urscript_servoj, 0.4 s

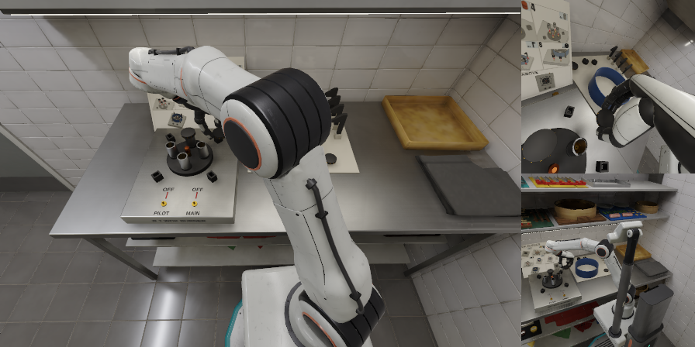R joints -36 26 83 -68 101 82, 609 232 186, 0 -2 -100, 37 -93 2, 43, tips 21 33 177, 34 97 178, 8 98 178, -14 61 79, -31 60 72. Torso joints 512. Base. Camera 16 151 711, 60 -6 -80, -10 -100 0
servoj([-0.6338, 0.4578, 1.4439, -1.1836, 1.7589, 1.4268])
rq_move(174)
set_thumb([0.021, 0.033, 0.177])
set_index([0.034, 0.097, 0.178])
set_middle([0.008, 0.098, 0.178])
set_ring([-0.014, 0.061, 0.079])
set_little([-0.031, 0.060, 0.072])
set_torso([0.512])
set_base([0.000, 0.000, 0.0000])

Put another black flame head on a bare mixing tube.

servoj([-0.7282, 0.5768, 1.2797, -1.2022, 1.8720, 1.4169])
rq_move(202)
set_thumb([0.022, 0.048, 0.174])
set_index([0.033, 0.088, 0.177])
set_middle([0.009, 0.092, 0.176])
set_ring([-0.014, 0.062, 0.079])
set_little([-0.031, 0.060, 0.073])
